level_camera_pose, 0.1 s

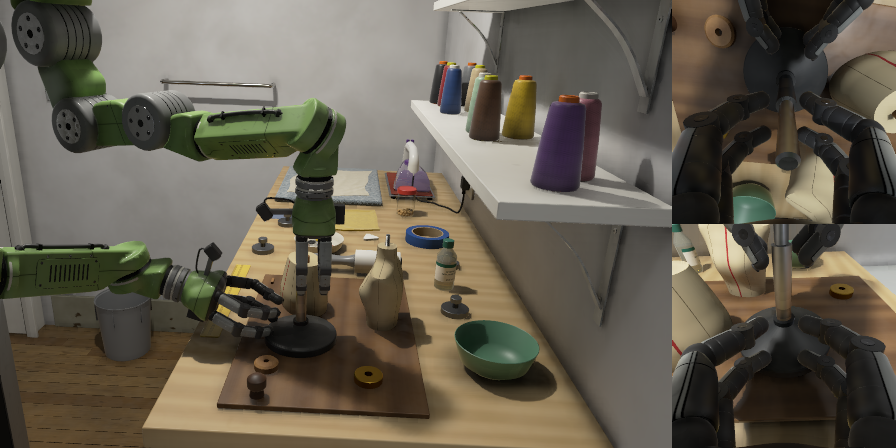R -95 454 827, 95 29 -5, -5 0 -100, 25, tips 18 -21 146, 18 21 147, -18 21 146, -18 -21 146. L -25 389 824, 0 100 0, -7 0 100, 25, tips 19 21 147, 18 -21 147, -18 -20 146, -18 21 146. Base. Camera 1410, 1 33 94, 100 -4 0
R476613457595529495495500400025t500500500i500500500m500500500r500500500 L494597456500600500493500600025t500500500i500500500m500500500r500500500 B500500500

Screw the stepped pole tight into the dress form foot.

R476614456595530495495500400025i500499499m500501501r500499500 L493598458500600500459500591016t499494499i500505500m500504500r500495500
